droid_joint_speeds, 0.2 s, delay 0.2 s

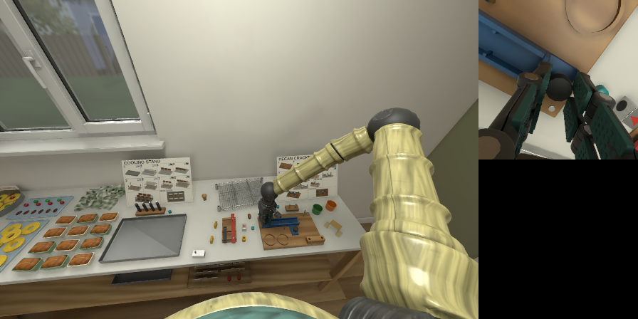R joints 112 48 27 118 81 43 -116, 582 -317 70, 0 0 -100, -5 100 0, 26. Torso joints 825. Base. Camera 134 -27 868, 77 -24 -60, -30 -95 0

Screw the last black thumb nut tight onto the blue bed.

[-0.08, 0.14, 0.15, 0.01, -0.06, 0.10, 1.83, 0.85, -0.004, 0.000, 0.000, 0.00]
